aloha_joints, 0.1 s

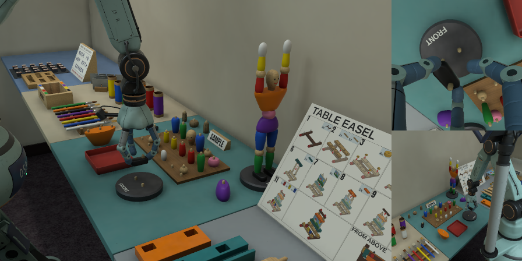R joints -1 29 127 -2 17 -44, 366 9 101, -1 -1 -100, 68 73 -1, 43, tips 0 -32 146, 20 12 144, -27 17 147. Torso joints 287. Base. Camera 318 -963 593, 20 90 -40, 98 -20 2
[-0.025, 0.514, 2.209, -0.026, 0.301, -0.770, 0.30, 0.000, -0.032, 0.146, 0.020, 0.012, 0.144, -0.027, 0.017, 0.147, 0.287, 0.000, 0.000, 0.000]

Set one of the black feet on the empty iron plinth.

[-0.062, 0.559, 2.249, -0.044, 0.216, -0.756, 0.19, 0.000, -0.026, 0.145, 0.020, 0.012, 0.144, -0.021, 0.009, 0.145, 0.287, 0.000, 0.000, 0.000]
